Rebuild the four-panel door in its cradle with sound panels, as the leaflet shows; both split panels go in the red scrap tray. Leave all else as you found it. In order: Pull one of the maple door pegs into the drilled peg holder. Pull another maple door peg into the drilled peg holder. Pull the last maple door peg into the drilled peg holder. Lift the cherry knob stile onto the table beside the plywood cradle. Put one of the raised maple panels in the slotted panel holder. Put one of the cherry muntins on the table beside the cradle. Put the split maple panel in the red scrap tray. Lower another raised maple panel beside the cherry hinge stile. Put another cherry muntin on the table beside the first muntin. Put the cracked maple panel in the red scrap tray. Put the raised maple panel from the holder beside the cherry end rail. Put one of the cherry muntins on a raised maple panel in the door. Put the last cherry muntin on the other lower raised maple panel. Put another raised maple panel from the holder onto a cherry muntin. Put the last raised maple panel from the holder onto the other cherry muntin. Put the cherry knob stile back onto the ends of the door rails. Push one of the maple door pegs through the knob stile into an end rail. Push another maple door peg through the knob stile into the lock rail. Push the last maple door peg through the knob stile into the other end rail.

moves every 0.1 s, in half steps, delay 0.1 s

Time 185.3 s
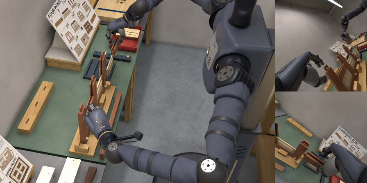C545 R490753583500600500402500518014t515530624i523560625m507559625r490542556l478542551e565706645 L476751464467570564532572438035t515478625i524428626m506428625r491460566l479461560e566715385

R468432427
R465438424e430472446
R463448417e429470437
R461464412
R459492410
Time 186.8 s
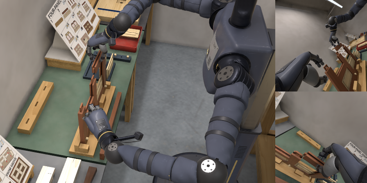C545 R472748545500600500402500518014t515530624i523560625m507559625r490542556l478542551e532704614 L476751464467570564532572438035t515478625i524428626m506428625r491460566l479461560e566715385

hold
hold
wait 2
R500498500504498501500
hold
R500502500504498501500
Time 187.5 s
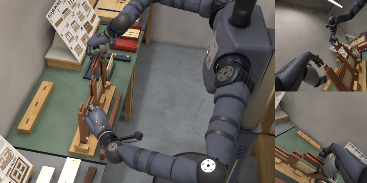C545 R472748545499600502401499517014t515530624i523560625m507559625r490542556l478542551e532704614 L476751464467570564532572438035t515478625i524428626m506428625r491460566l479461560e566714385

R499514497510498501500
R498526495513500498500
R499528496510500497500
R500522500504500499500
R502514501t499510497r500501500
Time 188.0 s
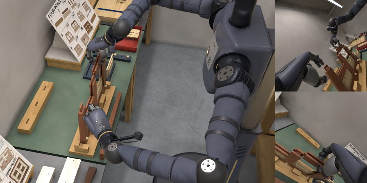C545 R472753545500600510401499516014t515530624i523560625m507559625r490542556l478542551e531705610 L476752464467570564532572438035t515478625i524428626m506428625r491460566l479461560e566714385

R502508501
R501504498
R499502496498500499500
R501504498491500501500
R501508504487500506500
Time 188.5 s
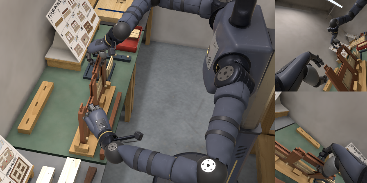C545 R472755544500600508401499516014t514530624i523559625m507560625r490543556l478542551e531706610 L476751464467570564532572438035t515478625i524428626m506428625r491460566l479461560e566714385

R506506506494500517500
R511502506500500530500e511504518
R513502500505500535500
R511502498507500536500
R511502498507500534500t501510498
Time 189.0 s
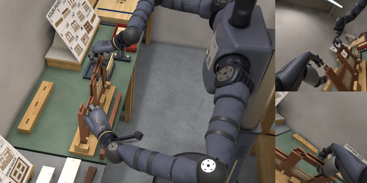C545 R473756545477597507404476516014t514530624i523559625m507560625r490543556l478542551e534709615 L476751464467570564532572438035t515478625i524428626m506428625r491460566l479461560e566715385

R511504500507500534500
R511508500507500534500
R511510498506500532500
R510508497504500520500
R505508498501500509500
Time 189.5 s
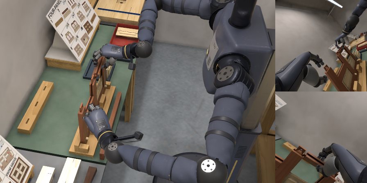C545 R475757545449585512416448513014t514530624i523559625m507560625r490543556l478542551e535715615 L476751464467570564532572438035t515478625i524428626m506428625r491460566l479461560e566715385

R503504499499500497500e498494499
R502502501498500489500
R499500502497500478500
R495500502495500471500
R490500503494500468500
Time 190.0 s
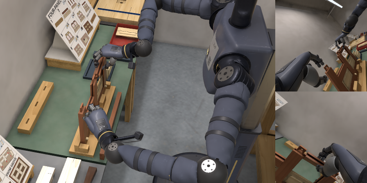C545 R475757545459591510410458514014t514530624i523559625m507560625r490543556l478542551e534713615 L476751464467570564532572438035t515478625i524428626m506428625r491460566l479461560e566715385

R490502503495500466500t502511497i500496499
R488502504495500465500e494478498
R486504504493500464500e493478495
R484508503493500464500
R484510503494500468500
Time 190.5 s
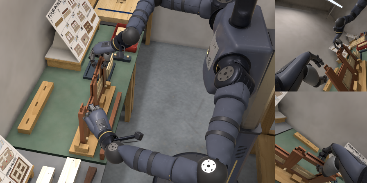C545 R473758545490599505402490516014t515530624i524560625m507560625r490543556l478542551e533709614 L477751464467569564532572438035t515478625i524428626m506428625r491460566l479461560e566715385

R490508503496500482500
R495504502
hold
hold
R502498501500500500500
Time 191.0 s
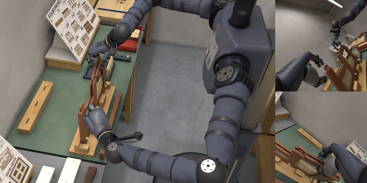C545 R472759545499600503401498516014t515530624i524560626m507560625r490543556l478542551e533709613 L476751464467570564532572438035t515478625i524428626m506428625r491460566l479461560e566715385

hold
R499492502
R499478502
R500466500498502499500
R502462501494502500500
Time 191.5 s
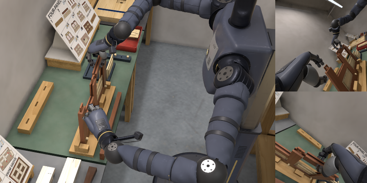C545 R472756545499600503401498516014t515530624i524560626m507560625r490543556l478542551e533708614 L476751464467570564532572438035t515478625i524428626m506428625r491460566l479461560e566715385

R502464501490504499500
R501470503486506497500
R501474504486506497500
R501480503488504498500
R499486502492502499500
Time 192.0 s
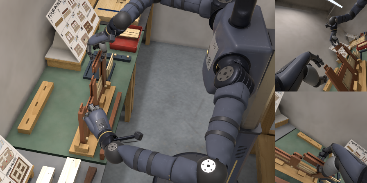C545 R472747546500600492402502520014t515530624i524560626m507560625r490543556l478542551e534705616 L476751464467570564532572438035t515478625i524428626m506428625r491460566l479461560e566715385

hold
hold
hold
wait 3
R501504498504500499500
R501506498506498500500
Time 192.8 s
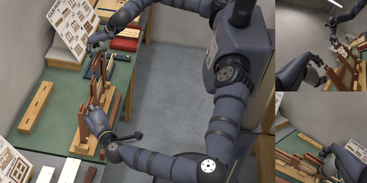C545 R472746546500599490402502521014t515530624i524560626m507560625r490543556l478542551e534705617 L476751464467570564532572438035t515478625i524428626m506428625r491460566l479461560e566715385

R501506498508496501500e496490494
R501508498509496499500
R499518497511498498500
R499528496513500498500
R499528496511500500500
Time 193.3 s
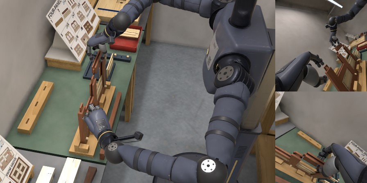C545 R472750545502600499402502519014t515530624i524560626m507560625r490543556l478542551e532705613 L476751464467570564532572438035t515478625i524428626m506428625r491460566l479461560e566715385

R498522499
R501514503
R501508503
R501504498
R499502496498500499500
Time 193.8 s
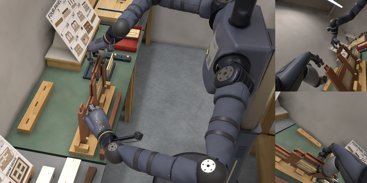C545 R472754545502600503402501519014t515530624i524560626m507560625r490543556l478542551e532706612 L476751464467570564532572438035t515478625i524428626m506428625r491460566l479461560e566715385

R501504498491500501500
R501506504488500504500
R506506506494500517500
R511502506500500530500
R515502501505500535500
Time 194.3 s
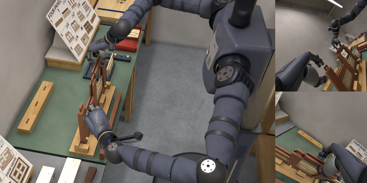C545 R472756545493600497402494519014t515530624i524560626m507560625r490543556l478542551e535710616 L476751464467570564532572438035t515478625i524428626m506428625r491460566l479461560e566715385

R511502498507500536500e507510509
R510504495507500536500e504512501
R510504497507500536500e504520499
R511508498505500534500e504524499
R511508500505500529500e503520497
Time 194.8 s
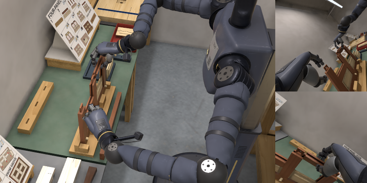C545 R473756545463593503409463517014t515530624i524560626m507560625r490543556l478542551e536713618 L476751464467570564532572438035t515478625i524428626m506428625r491460566l479461560e566715385

R509508499504500520500
R507506498
R504506499501500498500
R500502500500500489500
R497498501497500478500
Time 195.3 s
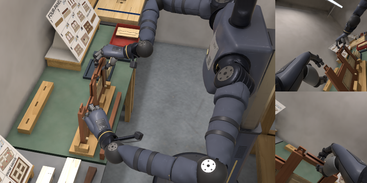C545 R475758545450586505415450516014t515530624i524560626m507560625r490543556l478542551e537717617 L476751464467570564532572438035t515478625i524428626m506428625r491460566l479461560e566715385

R495498502495500471500
R493498502494500468500
R490500503494500468500
R489500502493500466500e493480495
R486502504493500464500e491480490
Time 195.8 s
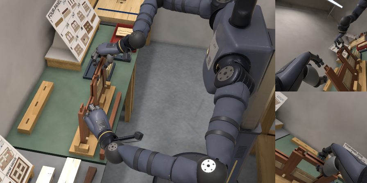C545 R474758545473596501405473518014t515530624i524560626m507560625r490543556l478542551e536713618 L476751464467570564532572438035t515478625i524428626m506428625r491460566l479461560e566715385

R484504503495500466500e489484488
R484504503495500471500e491490489
R489502500496500482500e494496492
Re497494497
R502498501
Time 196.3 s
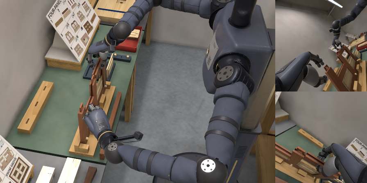C545 R472759545501600495402502519014t515530624i524560626m507560625r490543556l478542551e534709615 L476751464467570564532572438035t515478625i524428626m506428625r491460566l479461560e566714385

hold
hold
hold
R500516500
R500536500
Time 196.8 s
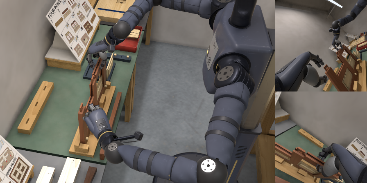C545 R472759545501600495402502519014t515530624i524560626m507560625r490543556l478542551e534709615 L476751464467570564532572438035t515478625i524428626m506428625r491460566l479461560e566715385

R500558500
R499572502
R500568500
R500554500t502510497i499494498m499495498
R500538500
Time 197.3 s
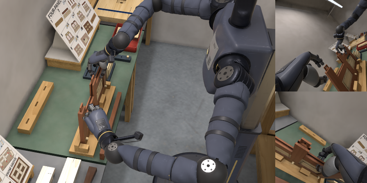C545 R472776545501600495402502519014t515530624i524560626m507560625r490543556l478542551e535718614 L476751464467570564532572438035t515478625i524428626m506428625r491460566l479461560e566715385

R500526500e501506498
R500514500
R500508500
hold
hold
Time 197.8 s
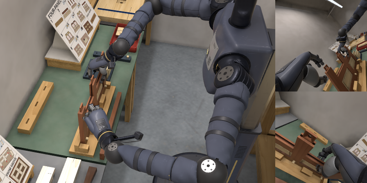C545 R472781545501600495402502519014t516530624i524560625m506560625r490543556l478542551e535719613 L476751464467570564532572438035t515478625i524428626m506428625r491460566l479461560e566715385

Rt501508498i499496499m500497499
R500500500t500503500i500499500m500499500
R500498500t500499500i500501500m500501500
R500496500t500498500i500502500m500502500
R499482502t500497500i500503500m500503500
R499462502t500496500i500504500m500504500
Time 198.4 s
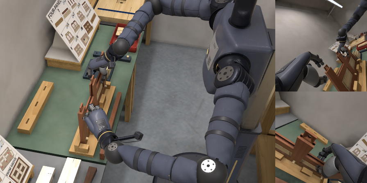C545 R472779545501600495402502519019t515528624i524562626m506562625r490543556l478542551e535719613 L476752464467570564532572438035t515478625i524428626m506428625r491460566l479461560e566715385

R502436501t500494500i500509500m500508500r500498503l500498504
R502414501t500497500m500507500r500499503l500499503
R500400500r500498506l501498506e492446506
R499396502r500499504
R499396515l500500503
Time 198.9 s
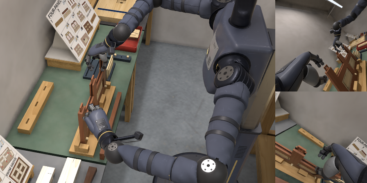C545 R472756546500600495402501519032t515523624i524571626m506570625r490541562l479539556e534707615 L476751464467570564532572438035t515478625i524428626m506428625r491460566l479461560e566714385

R501408534r500500502l500500502
R502438566502500501500r500500502l500500502
R502470592r500500502e541480559
R502502604r500500502e552494565
R501526602502498501500l501500501e557512562
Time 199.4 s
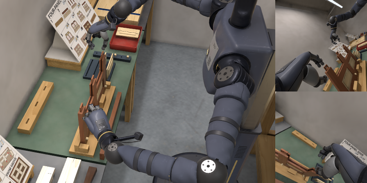C545 R472742565500600496402501519032t515523624i524571626m506570625r490541564l478539559e543701628 L476751464467570564532572438035t515478625i524428626m506428625r491460566l479461560e566715385

R501548596r500500502e556520553
R501558589r500499501e554522546
R501566583503500499500e548522538
R502572579e543524530
R502578573502500501500e538522524
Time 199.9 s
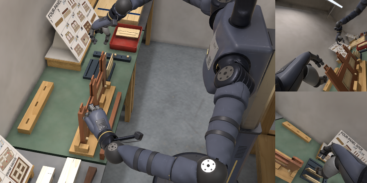C545 R472757587501600498402501518032t515523624i524571626m506570625r490540566l479539560e554705639 L476751464467570564532572438035t515478625i524428626m506428625r491460566l479461560e566715385

R502584568
R500586561502500501500
R500590555
R502592543502500501500
R501588532
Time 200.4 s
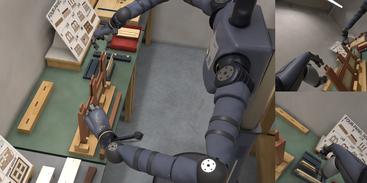C545 R473783605501600500402501518032t515523624i524571626m506570625r490540566l479539560e563715643 L476751464467570564532572438035t515478625i524428626m506428625r491460566l479461560e566715385

R500568519e498522493
R499548508e496514494
R501530503
R502516501
hold
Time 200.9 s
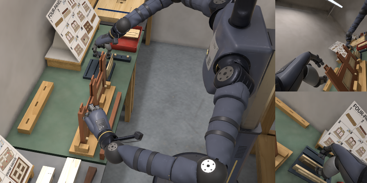C545 R473795608500600500402500518032t515523624i524571626m506570625r490540566l479539560e563719642 L476751464467570564532572438035t515478625i524428626m506428625r491460566l479461560e566715385

R500502500
hold
hold
R500508500t500504500i499495500m500496500
R500520500t500505500i499494500m500495500
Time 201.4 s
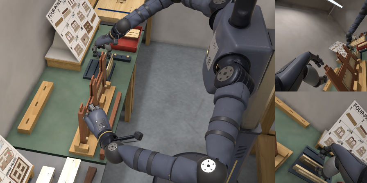C545 R473796608500600500402500518032t515523624i524571626m506570625r490540566l479539560e563719641 L476751464467570564532572438035t515478625i524428626m506428625r491460566l479461560e566715385

R500530500502498501500m500495500
R501532498m500499500
R500526500t500506499i500496499m500497499r500501498l500500499
R502518501t500501500i500499500m500499500r500501500l500499500
hold
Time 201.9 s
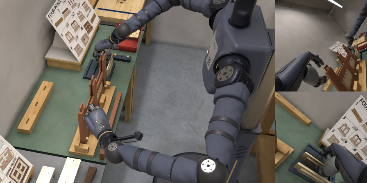C545 R473803608500600501401500517018t515530624i523563625m506564625r490540565l479539559e562722640 L476751464467570564532572438035t515478625i524428626m506428625r491460566l479461560e566715385

R500502500i500502500m500501500r500500501l500500501
hold
hold
Rt500504500i500496500m500496500
Rt500505500
Ri500496500m500496500
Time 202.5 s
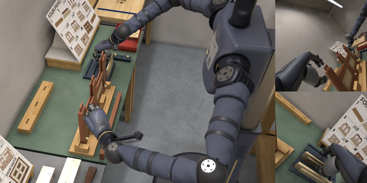C545 R473804608500600501401500517017t515531624i523563625m506563625r490541566l479539560e562723639 L476751464467570564532572438035t515478625i524428626m506428625r491460566l479461560e566715385

Rt500504500i500495500m500495500
Rt500504500
Rt500504500i500495500m500495500
Rt500504500i500495500m500495500
Rt500504500i500495500m500495500
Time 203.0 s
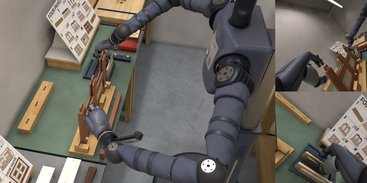C545 R473804608500600501401500517005t515537624i523557625m506557625r490541566l479539560e562723639 L476751464467570564532572438035t515478625i524428626m506428625r491460566l479461560e566715385

Rt500501500i500499500m500500499
Rt500506498i500498499m500499499r500500499l500500499
Rt501510496i499497498m500497498r500500497l501500497
Rt501512496i499495498m500495498
R500498500r500500497
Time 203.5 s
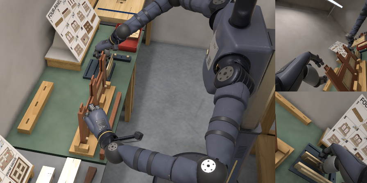C545 R473804608500600501401500517002t515538624i524555626m506555625r490541565l479539559e562723640 L476751464467570564532572438035t515478625i524428626m506428625r491460566l479461560e566715385

R500484500i499494498m499494498r500500497l501500497
R500468500
R500464500r500500497
R500468500t501511496r500500497l500500498
R500480500
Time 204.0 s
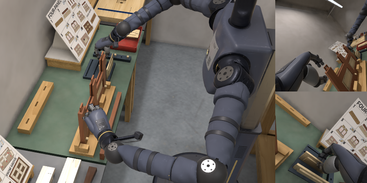C545 R473799608500600501401500517001t515538624i524555625m506554625r490540561l479539555e563721641 L476751464467570564532572438035t515478625i524428626m506428625r491460566l479461560e566715385

Rr500501497l500500498
R500498500
hold
R500496500r499501499l500501499
R501482498
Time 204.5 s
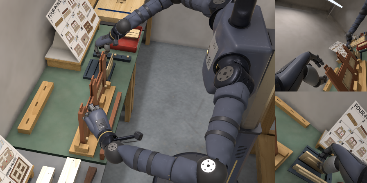C545 R473796608500600501401500517001t515538624i524555625m506554625r490541557l479539552e563720641 L476751464467570564532572438035t515478625i524428626m506428625r491460566l479461560e566715385

R501464496499500502500e502480507
R501440485499500504500i498494498m500495497r500501499l500501499e503472510
R503420473500500506500e505472510
R504408459501500509500e500474506
R503406450502500511500
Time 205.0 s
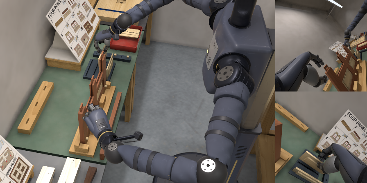C545 R473781603496600500402496517001t515538624i523555626m506554625r490542556l478541551e564713644 L476751464467570564532572438035t515478625i524428626m506428625r491460566l479461560e566715385

R503412442504500514500
R502416433504500514500
R503420429504500514500
R503422425503498516500e465484479
R504428421502498513500e459486473
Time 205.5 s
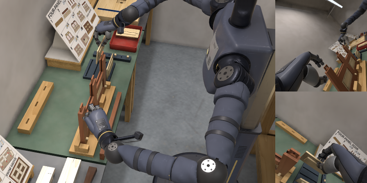C545 R473758586482598504403482517001t515538624i523555626m506554625r490542556l478541551e558709641 L476751464467570564532572438035t515478625i524428626m506428625r491460566l479461560e566715385

R504432417502500513500e449486463
R502436414503500516500e447490458
R503440412503500516500e443486451
R502444408502500513500
R503448406504498514500
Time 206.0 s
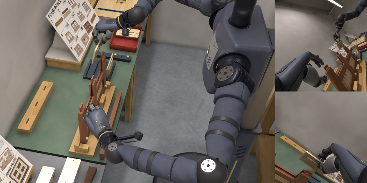C545 R473741565470595506406469516001t515538624i523555626m506554625r490542556l478541551e547707632 L476751464467570564532572438035t515478625i524428626m506428625r491460566l479461560e566715385

R504452404504498514500
R504458402502500513500e443486419
R503466399503500516500e447484414
R504470398503500516500e452490405
R504478396503500516500e459494399
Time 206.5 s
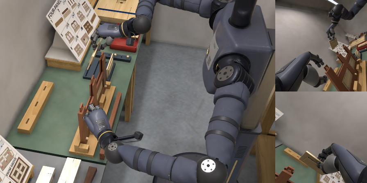C545 R473728536456589508412455514001t515538624i523555626m506554625r490542556l478541551e528703606 L476751464467570564532572438035t515478625i524428626m506428625r491460566l479461560e566715385

R503488393503500516500e466496397
R503504393502498513500e474500398
R503516399502498513500e483506403
R503534423501500509500
R504548446501500504500
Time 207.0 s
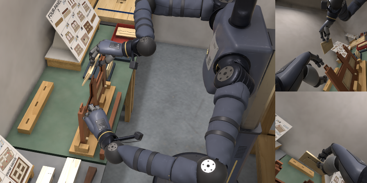C545 R473728507445583510418444513001t515539624i523555626m506554625r490542556l478541551e522704579 L476752464467570564532572438035t515478625i524428626m506428625r491460566l479461560e566715385

R503544473
R500530494
R499516502
hold
hold
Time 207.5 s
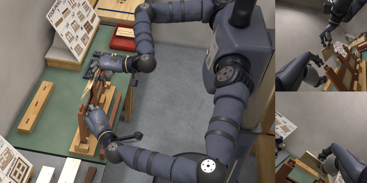C545 R473737502444582510419443513001t515539624i523555626m506554625r490542556l478541551e522709575 L476751464467570564532572438035t515478625i524428626m506428625r491460566l479461560e566715385

hold
R502498501
hold
hold
hold
R503502499501498503500
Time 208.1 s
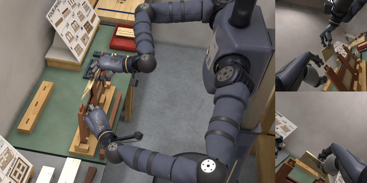C545 R474737502444582510419443513001t515539624i523555626m506554625r490542556l478541551e522709576 L476751464467570564532572438035t515478625i524428626m506428625r491460566l479461560e566715385

R503506499
R504508501501498503500
R504510501503498503500
R502522501e501504498
R499534502e503514499
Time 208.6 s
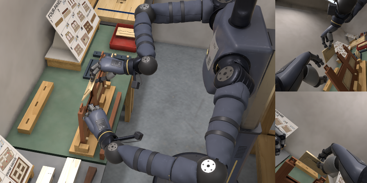C545 R474739502442581511420441510001t515539624i523555626m506554625r490542556l478541551e522710576 L476751464467570564532572438035t515478625i524428626m506428625r491460566l479461560e566715385

R499532502e503514499
R500524500
R500514500
R502510501
R502506501
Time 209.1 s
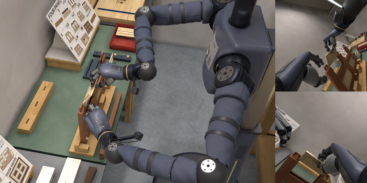C545 R474746502442581511420441510001t515539624i523555626m506554625r490542556l478541551e523713576 L476751464467570564532572438035t515478625i524428626m506428625r491460566l479461560e566715385

R501504498
R503502499
R506500500
R506496502498500495500
R502494501498500489500t500510497i499493497m500496498r500501500l500501500
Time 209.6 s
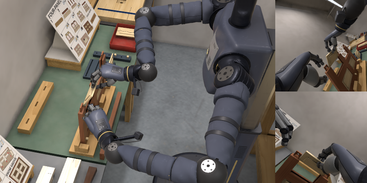C545 R475747502442581510420441510001t515539624i523555626m506554625r490542556l478541551e523713575 L476752464467570564532572438035t515478625i524428626m506428625r491460566l479461560e566715385

R496492501496500482500
R487490502496500475500
R479490505495500471500
R477492505496500469500e498486506
R475494506495500471500e497486501
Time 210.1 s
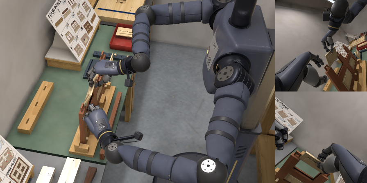C545 R472745503464593507408463513001t515538624i524554625m506554625r490543556l478542551e523711577 L476751464467570564532572438035t515478625i524428626m506428625r491460566l479461560e566715385

R475494506495500473500e499490504
R475496506496500475500e499494497
R477500505495500477500e498494493
R480504504496500482500
R483504505496500486500
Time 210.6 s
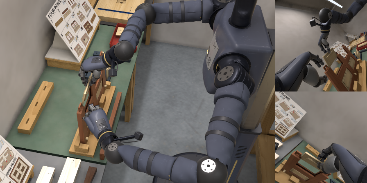C545 R466745504486599503402486514001t515538624i524554625m506554625r490543556l478542551e522709576 L476751464467570564532572438035t515478625i524428626m506428625r491460566l479461560e566715385

R490504503
hold
hold
R499506502
R499504502
R499490502
